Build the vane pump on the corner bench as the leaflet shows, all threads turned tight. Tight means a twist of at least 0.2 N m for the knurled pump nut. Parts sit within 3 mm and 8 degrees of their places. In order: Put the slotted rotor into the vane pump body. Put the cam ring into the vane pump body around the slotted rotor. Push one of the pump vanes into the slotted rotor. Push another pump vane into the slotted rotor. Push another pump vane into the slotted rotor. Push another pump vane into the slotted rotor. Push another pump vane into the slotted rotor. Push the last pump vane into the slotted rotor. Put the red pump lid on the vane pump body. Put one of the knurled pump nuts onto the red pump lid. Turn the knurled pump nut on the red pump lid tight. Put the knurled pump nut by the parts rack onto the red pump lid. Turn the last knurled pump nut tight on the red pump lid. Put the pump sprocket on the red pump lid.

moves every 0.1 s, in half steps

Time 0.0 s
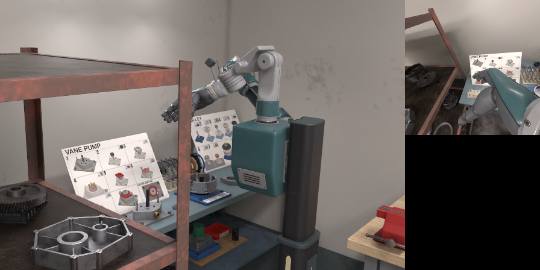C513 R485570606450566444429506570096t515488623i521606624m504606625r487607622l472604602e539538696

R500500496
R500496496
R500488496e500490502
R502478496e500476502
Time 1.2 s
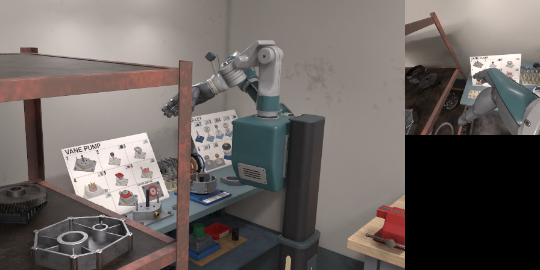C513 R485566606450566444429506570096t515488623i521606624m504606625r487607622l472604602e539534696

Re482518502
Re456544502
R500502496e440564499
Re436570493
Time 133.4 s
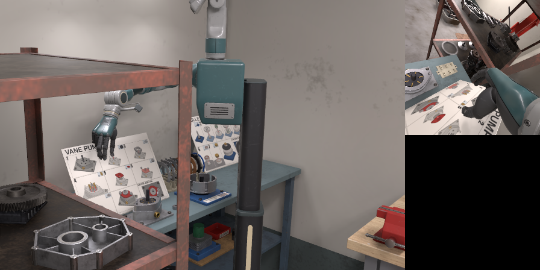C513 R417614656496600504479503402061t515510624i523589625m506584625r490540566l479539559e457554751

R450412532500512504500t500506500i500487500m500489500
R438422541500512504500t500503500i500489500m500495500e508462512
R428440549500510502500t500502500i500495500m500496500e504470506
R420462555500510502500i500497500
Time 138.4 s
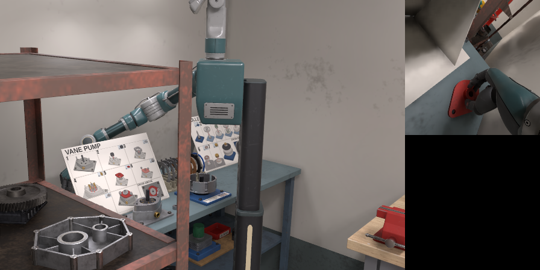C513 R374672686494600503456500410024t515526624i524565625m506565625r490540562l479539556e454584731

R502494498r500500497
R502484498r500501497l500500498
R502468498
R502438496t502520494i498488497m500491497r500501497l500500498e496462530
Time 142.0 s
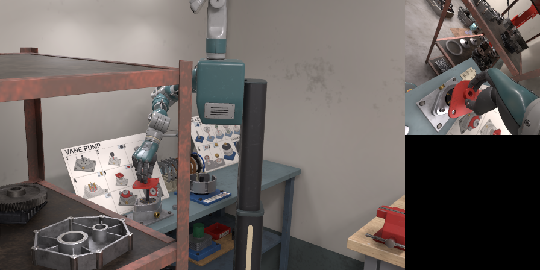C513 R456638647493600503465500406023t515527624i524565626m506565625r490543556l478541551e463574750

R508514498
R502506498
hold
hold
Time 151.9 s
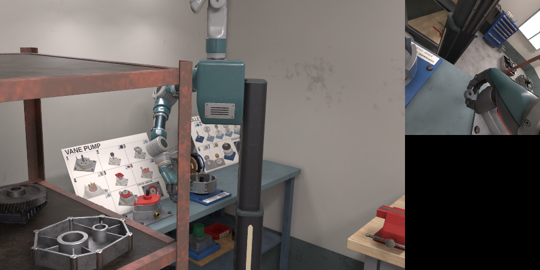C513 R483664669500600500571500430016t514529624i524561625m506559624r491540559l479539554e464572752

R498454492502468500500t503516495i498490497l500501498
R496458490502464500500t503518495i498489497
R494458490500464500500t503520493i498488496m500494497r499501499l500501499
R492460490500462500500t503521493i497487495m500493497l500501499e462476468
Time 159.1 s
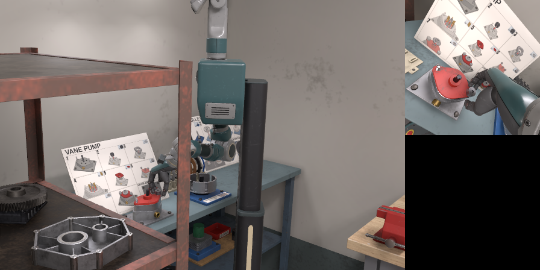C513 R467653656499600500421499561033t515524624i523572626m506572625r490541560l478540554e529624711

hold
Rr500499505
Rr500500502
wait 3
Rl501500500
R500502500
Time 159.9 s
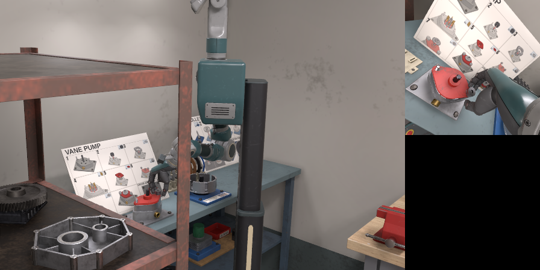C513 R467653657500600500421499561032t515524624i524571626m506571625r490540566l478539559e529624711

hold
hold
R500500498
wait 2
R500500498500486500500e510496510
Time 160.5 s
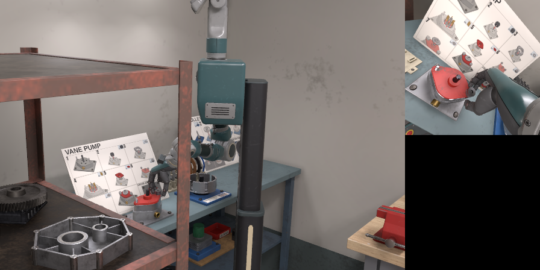C513 R467653657500600500421499561032t515524624i524571626m506571625r490540566l479539559e529624711

R498500498500462500500e514488534
R498500500500432498500
R496498502500408498500
R496498502500394500500e437440639
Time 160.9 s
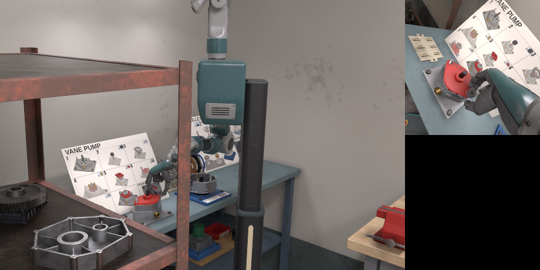C513 R466653657500600500401500512032t515524624i524571626m506571625r490540566l479539559e528619726

R496498500500388500500
R498498498500388498500
R500498498500388498500
R500498498500388498500
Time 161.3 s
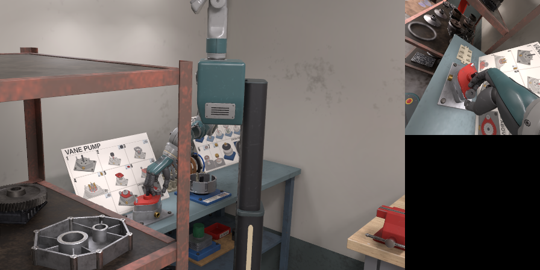C513 R466653657500600501423500436032t515524624i524571626m506571625r490540566l479539559e511603750

R500498498500390498500t500501500i500498500m500499500e393408561
R498496498498394498500t500503500i500497500
R504498492498396496500t500511498i499493499m501499500r500500498l500500499
R500498492500398498500t500501500i500499500m501501501r500500501l500500501
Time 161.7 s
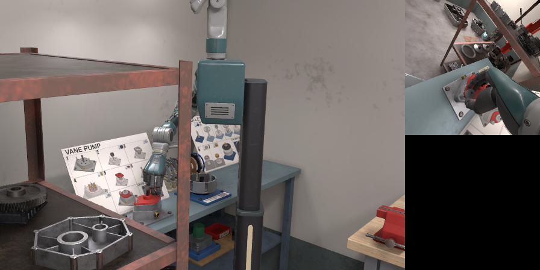C513 R466653657500600501489501401023t515529624i524566625m506568625r490540565l479539559e489587758

R500498494500398500500r500500501l500500501
R500498496500398500500t499496500r500500501l500500501
R502500496502394498500i500501500
R504500496502388498500t500499500
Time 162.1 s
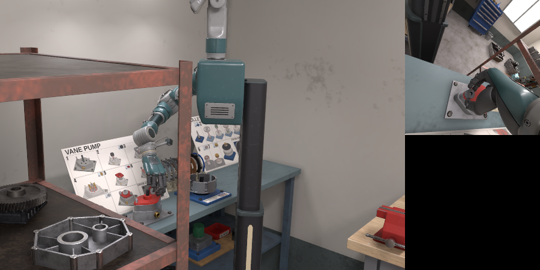C513 R466653657499600500551501414028t515525624i524568626m507568626r490540566l479539560e470581751

R504498496502386498500
R506498496502386498500t500504501i500494500m500495500
R506500498502388498500t500505500m500494500
R504500498504404498500t500505500i500494500
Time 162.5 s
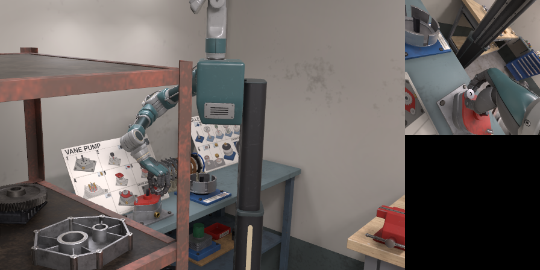C513 R466653657499600499599501487022t515527625i524563626m507564626r490540566l479539560e455581735

R504498498504444498500t500500499i500494500m500494500
Ri500499500m500494500
R502500502m500494500
Rt500503500i499495499m500499499
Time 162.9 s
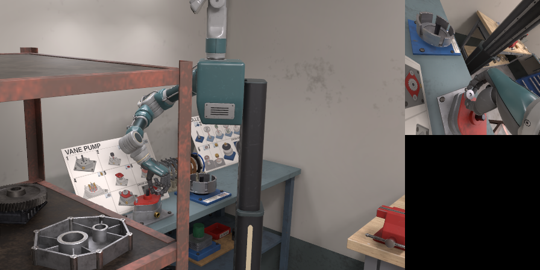C513 R467653657500600500600500502020t515526624i524562626m507559626r490540566l479539560e451581729

R500500498500516500500t501511498i499492498m499497498r500500498l500500498
R498500498500556502500t502517496i499490497m499493496r500500497l501500497
R498500498500592502500t502521494i498488496m499490495r500500497e553498576
R500500500500606502500t503520494i497487496r500500497l501501497
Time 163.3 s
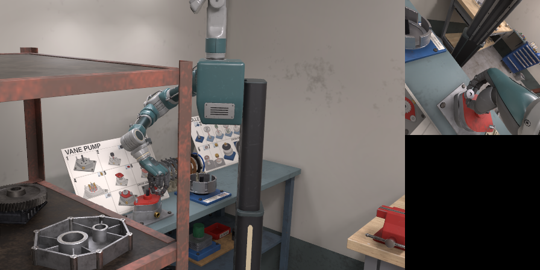C513 R466653656500600501591500458016t513529624i525561626m506559625r490540563l479539557e456582737

R500500500498608500500t505520493i497487495m500490495r500500497
R500500500498608500500i497487495r500500497l501500498
R500500502500608502500t506520494r500500497l500500498
R500500502500604502500l500500498
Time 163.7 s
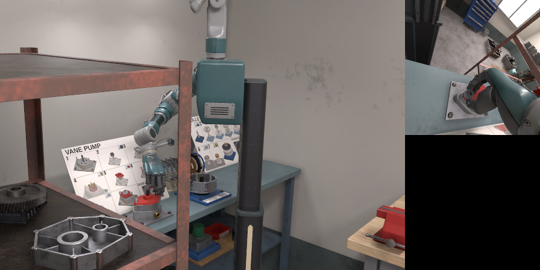C513 R466653656500600501536501407016t513529624i524561626m507559625r490540560l479540554e472582752

R502500502498600500500i497486495r500501497l500500498
R504500502498598500500
R506500502500598500500l500501498
R506500500502600502500t506519494r499501498
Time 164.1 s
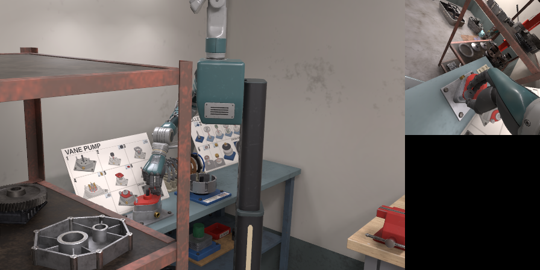C513 R465653657500600500467500406016t514530624i524561626m507559625r490541557l479540552e490587758

R508500500502604502500
R508500500500608502500
R506500498498610500500r500502499l500501499
R506500496500610500500e587588417
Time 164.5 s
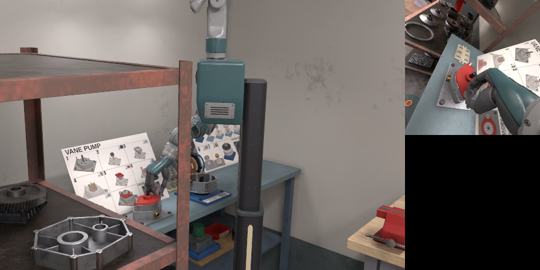C513 R465653658500600500410500456016t515529624i524561626m507559625r490543556l478541551e510602751

R506500496500608502500
R504500496500608502500
R504500494500608500500e563570371
R504500494500590500500
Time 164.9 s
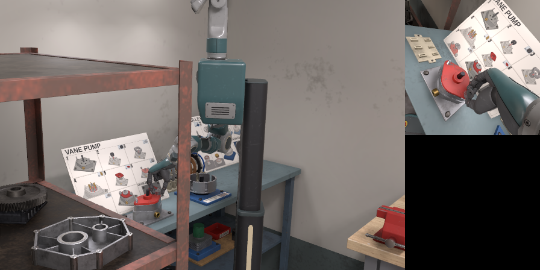C513 R465653658500600500405500531016t515529624i524561626m507559625r490543556l478542550e525618727

R502500494500564500500t504516495i498488496m499493497e539532408
R502500494500518500500t502506499i499495499m500497499
R502500494502474500500t501500500i500501500m500501500
R500500494502432500500t501499500i500501500
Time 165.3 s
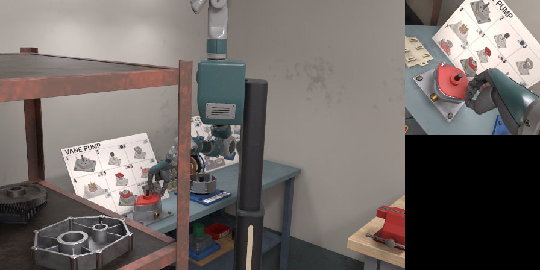C513 R466653658499600501406499534018t515528624i525563626m506560625r490543556l478542550e529621720

R500500494500406498500t500498500i500502500m500502500
R502500496500394498500t500498500i500502500m500502500e433430631
R502500496500392498500t500495500i499506500m500506500r500499501l500500501
R502500496500394498500t500494500i499508499m500510499r500498504l500499503
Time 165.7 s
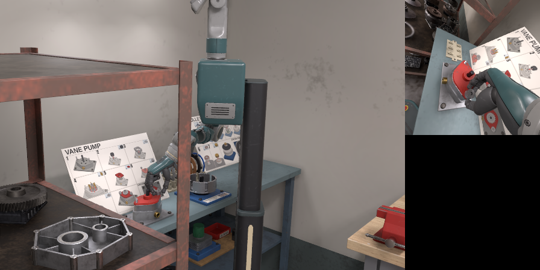C513 R465653657500600501409500459026t514524624i524567626m506565625r490543556l478542551e517609744

R502500496500394498500t500497500i499505499m500510499l501497504
R500500498500394498500m500505500r500498506l500499504e401410567
R498498500500394498500t501503500i500498499m500498500r500499507l501499506
R504498494498394496500t501506499i500497499m501499500
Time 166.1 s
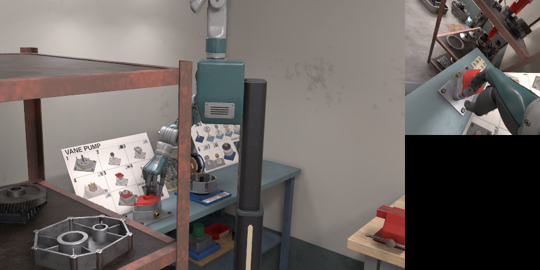C513 R465653658500600500462500407030t515524624i524570625m505567624r490540564l478539557e497591758

R508500486500394498500t501513498i499493499m502499500r500500501l501500501
R500500490502396500500t502519495i499491498m500494498r500500497l501500497
R500500496502398498500t502518495i499491498m500492497r500500497l501500497
R500498496500396498500t499495501i501504501m500502501r500500502l500500502
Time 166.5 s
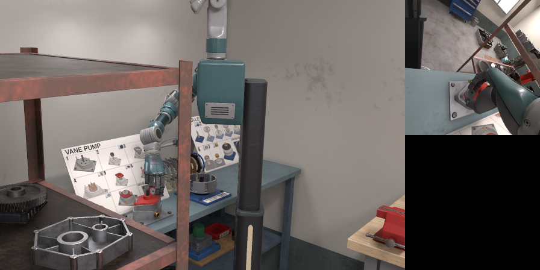C513 R466653657499600501535501406018t517531623i523564624m506564623r490540562l479539556e476582755

R502498492500392498500t498493502i501505502r500500502
R504498492502390498500t497491502i501505502m500505503r500500502
R506500494502390498500t498498501i500501501m500501501r500500501
R506500498502390498500t500507500i500493500m500495500l500500501
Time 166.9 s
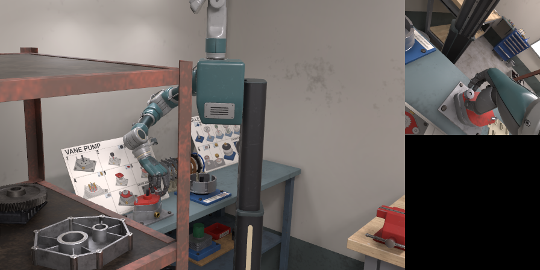C513 R466653656500600499591500458029t514524625i524569626m506568626r490540565l479539559e460581742

R506500500502390498500i500492499r500500501
R504500498502420500500t501508499i500492499m500494499
R504500496502462500500t500502499i500493499m500495500
R504500498t499501499i499498500m500495500
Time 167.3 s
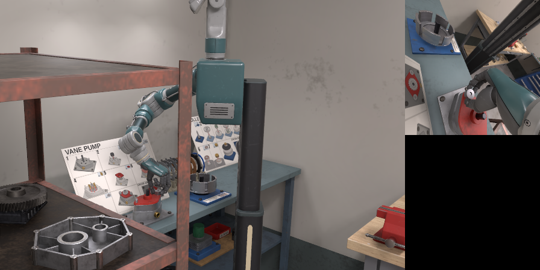C513 R466653657500600499600500501019t516528625i525562626m506562625r490540566l479539560e451581730

Rm500496500
Rt499505499i499497499m500500499
Rt500514497i499493498m500497498r500500498l500500498
R500500498502512500500t501520495i499490497m500494497r500500497l501500497
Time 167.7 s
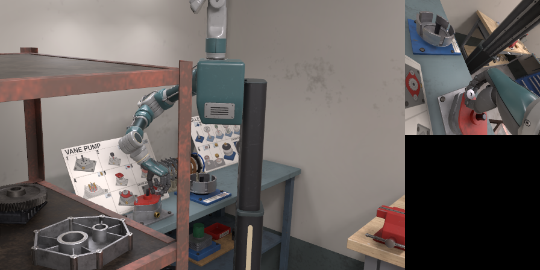C513 R466653657500600500600500501018t516528625i524561626m506560625r490540565l478539559e451581729

R500500498500550502500
R502500498500588502500i498490497r500500497l501501497e549498572
R500498498500606502500i498489497m499493497r500500497
R500500498498608500500t503518494m499492496l500500498
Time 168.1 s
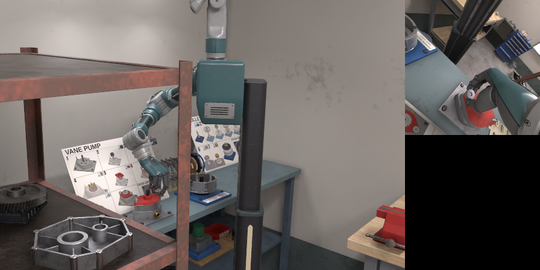C513 R466653657500600501582501443016t514529625i525561626m506560625r490540561l479540555e459581741

R500500498498608502500t504521493i497489496m499491496r500500497l500500498
R500500500498606502500t504523492i497488495m500490496l500500498
R500498500498602502500r500501497l500501498
R500498500498600500500t504522492l500501498
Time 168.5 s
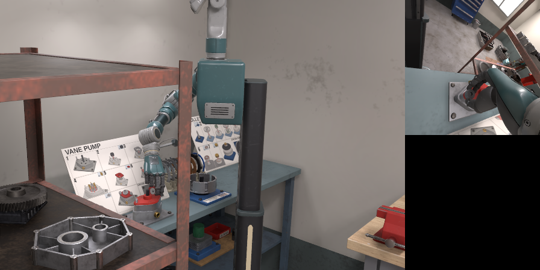C513 R466653657500600500521500402016t514530624i525561626m507561625r490541558l479541553e476582755

R502500500500598500500l500501498
R502500500500598502500m499489495r499501499
R504500500500600502500
R504500500500604502500
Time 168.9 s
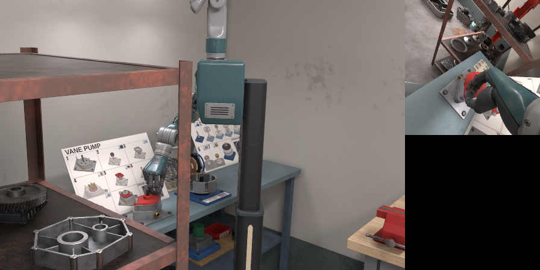C513 R466653657501600500459500409016t514530624i525561626m506561625r490541557l478541551e494590758

R504500498502606502500t505522493i497487495r500501499
R504500498502608502500
R502500498502610502500
R502500498502610502500e581586399
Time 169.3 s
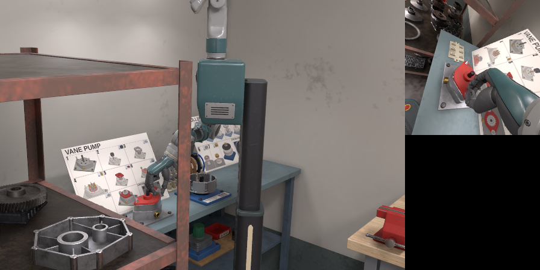C513 R465653657501600499407500463016t515530624i525561626m506560625r490542556l478541551e514607746

R502500498502610502500
R502498498502608502500
R502498498502592502500e549552384
R502498496502568502500t504519494i497489497m500492497r500501499e537532406
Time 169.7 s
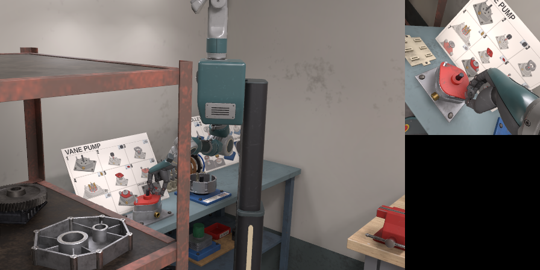C513 R466653658500600500406500535016t515529625i525561625m506560625r490542556l478541551e527620722

R502498496502524500500t502508498i499495499m500496499
R502498498502478500500t500499500i500501500m500501500r500499500
R500500498502434498500r500499500
R500500496502408498500t499498500i500501499m500502499
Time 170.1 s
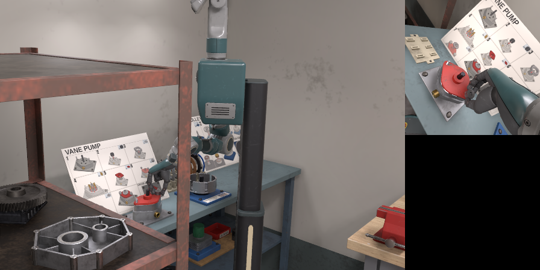C513 R465653658500600501402500518020t516527625i525563626m506561625r490542556l478541551e527619725

R502500496502396498500t500498500i500502500m500502500
R502500498500392498500t500496500i500505500m500505500r500500501e423422623
R502500498500392498500t500495500i500508500m500509500r500500503l501498502
R500500498500392498500t499497500i499506500r500499504l500498505
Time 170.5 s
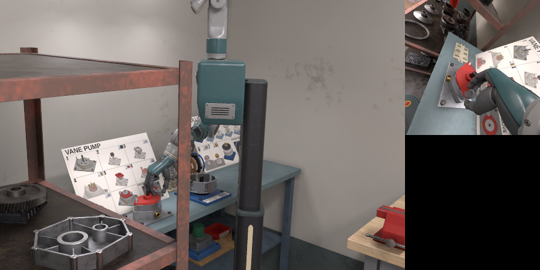C513 R466653657500600501412500452028t516524625i525567626m506567625r490542557l479541552e513605748

R500500498500394498500m500504500r500499507e403410567
R500500498500394498500t500502500i499498500m500498501
R502500494498394498500t500503500m501498501r500499504l501500502
R508500488500394498500r500500502
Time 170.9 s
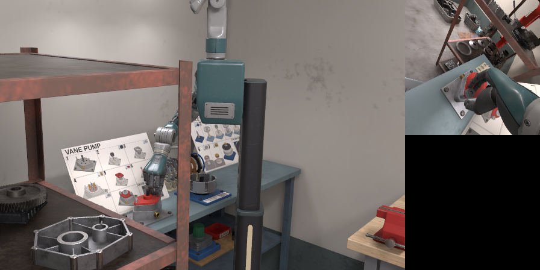C513 R466653657499600500479500402029t515525625i523569626m506568626r490540564l479539557e493589758

R500498492502398500500m501501500r500500502l500500502
R500498496502398498500l500500502
R500500498502394498500
R504500498502392498500l500500502
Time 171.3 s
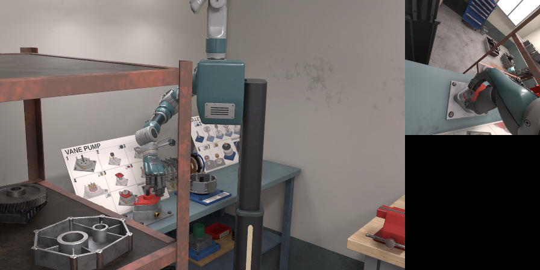C513 R466653657499600500551501414028t515525625i523568626m507568625r490540566l479539559e472581753

R506500496502390498500
R506500496502390498500t500502500i500498500m500499500
R504500496502388498500t500506500i500494500m500495500
R504500496502390498500
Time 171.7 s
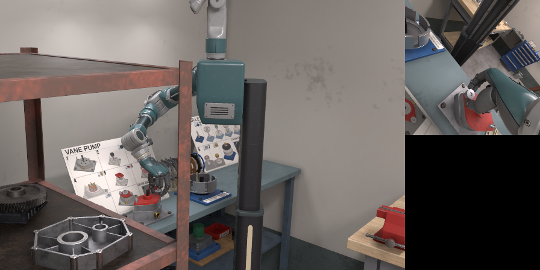C513 R466653657499600499594501465025t515527625i523566626m507567626r490540566l478539560e457581738

R504500496502416498500t500501500i500494500m500494500
R504500498502458500500i500493500m500494500
Ri500498499m500494500
R502500500502498500500m500494500
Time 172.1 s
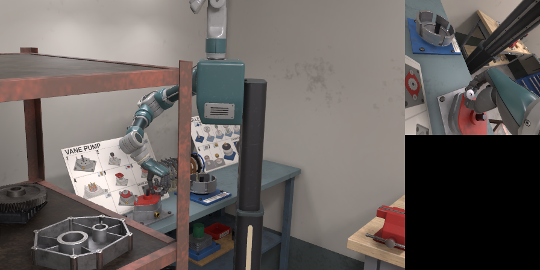C513 R467653657500600499600500502020t515526625i524562626m507559626r490540566l478539560e451581730

Rt500510498i499494498m500498499l501500499
Rt502518495i499490498m499495497r500500498l501500497
R500500498500528502500t503525492i498487497m499491495r500500497
R500500498500570502500t503522493i498488496m499492495e537498558
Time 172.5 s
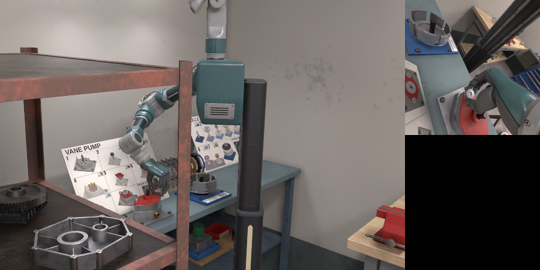C513 R466653656500600500600500495016t515529624i525561626m506559625r490540564l479539558e451581731

R500500500500598500500t503520494i497487495m500493496r500500497l501500497
R500498500498606500500t504521493i497487495m500492496r500500497
R500498500498608502500t505523493i497486495m500491496
R500498500500608502500r500500497l500500498
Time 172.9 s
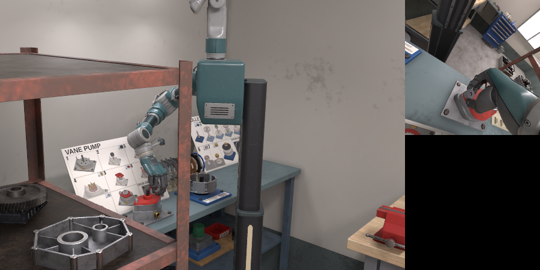C513 R466653656500600500564501423016t513529624i524561626m506559625r490540561l480539555e465581747

R500498502500606500500l500500498
R502500502498602500500t506522492r500501497l500500498
R502500502498600502500
R504500500500598502500t507522493i497485495m499490495l500501499
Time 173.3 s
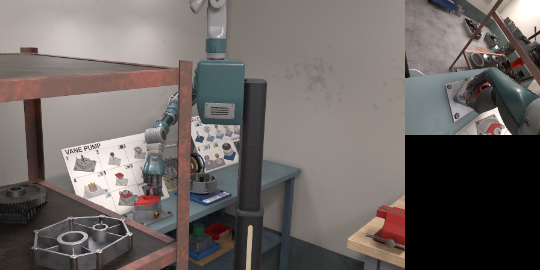C513 R465653657500600500496500400016t514530624i524562626m506560625r491541558l479539553e482583757

R506500500500598500500r499501498l500501499
R506500500500602500500
R506500498500606502500
R506500498502608502500i497484494r500502499l500501499
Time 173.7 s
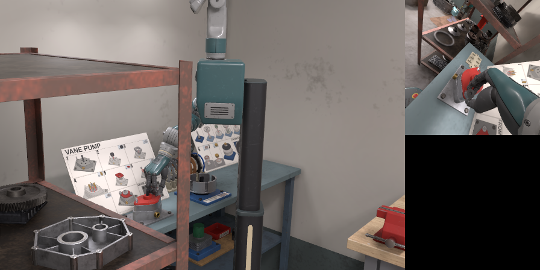C513 R465653657500600500430500429015t514530624i524562626m506559625r490542556l479540552e501595756

R506500498500608502500
R504500496500610502500e585586411
R504500496500610502500
R504500496500610502500
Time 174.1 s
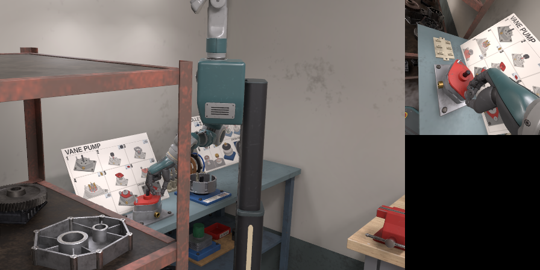C513 R465653658500600499400500499015t514529625i524561626m506558625r490543556l478541551e519612739

R504498496502602500500e559564373
R502498494502584500500
R502498494500552500500t504515496i498490497m500495498e533526424
R502500496500504500500t501504499i499498499m500499499
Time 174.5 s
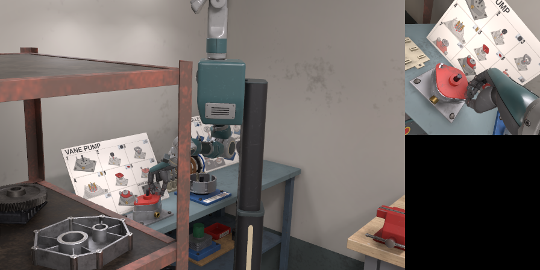C513 R466653658500600500412500547016t514529625i525562626m505559625r490543556l478541551e529622717

R500500496502460500500t500499500i500501500m500501500
R500500496502424500500t500498500i500501500m500501500
R500500496500402498500t500498500i500501500m500502500e445442622
R502500496500394498500t500498500i500502500m500502500
